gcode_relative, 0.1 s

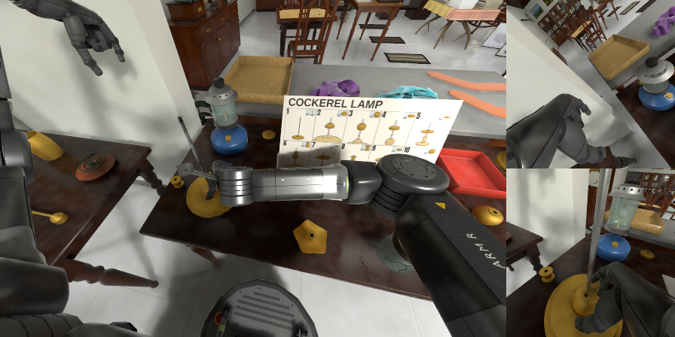R 425 228 52, -9 49 -87, 98 18 0, 48, tips 15 4 124, 15 89 126, 6 44 74, -10 41 65, -22 39 59. L 559 481 343, 0 0 -100, -100 0 0, 44, tips 15 -6 125, 15 -88 126, 6 -44 74, -10 -40 66, -22 -39 60. Base. Camera 171 21 496, 60 16 -78, 21 -98 -4

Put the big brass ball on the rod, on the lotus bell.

T1 G91 G1 X3.1 Y-15.6 Z8.8 A0.0 B0.0 C0.0 S47.0
T2 G91 G1 X0.0 Y0.0 Z0.0 A0.0 B0.0 C0.0 S44.8
